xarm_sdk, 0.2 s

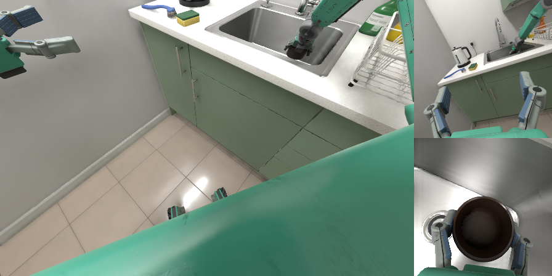R 640 -697 830, 46 -50 -73, -74 -67 0, 92. L 515 143 1076, 53 -84 -7, -84 -52 -13, 116. Base. Camera 108 -25 1199, 48 -17 -86, -34 -94 0
right.set_servo_cartesian([640.1, -697.1, 829.9, -180.0, -43.0, -47.6])
right.set_gripper_position(677)
left.set_servo_cartesian([515.0, 143.5, 1076.2, -119.1, -81.4, -118.9])
left.set_gripper_position(850)
base.move(0.0, 0.0, 0.0)

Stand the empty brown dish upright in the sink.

right.set_servo_cartesian([641.5, -703.2, 819.5, -179.8, -43.3, -48.4])
right.set_gripper_position(608)
left.set_servo_cartesian([514.9, 143.8, 1076.2, -118.1, -81.5, -119.9])
base.move(0.0, 0.1, 0.0)
